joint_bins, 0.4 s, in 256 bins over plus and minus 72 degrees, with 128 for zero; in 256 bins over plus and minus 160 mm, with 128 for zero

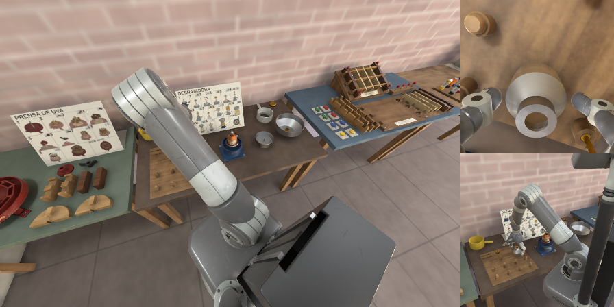R joints -16 40 -32 108 19 47 -45, 580 -89 43, 1 0 -100, 100 -4 1, 81, tips 0 -54 176, 30 122 159, 0 51 178, -30 125 157. Torso joints 700. Base. Camera -4 108 792, 45 -39 -80, -65 -76 0

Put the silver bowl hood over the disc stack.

129 129 129 128 129 127 128 130 128 131 128 128 127 129 128 125 128 128 128 128 128 128 128 128
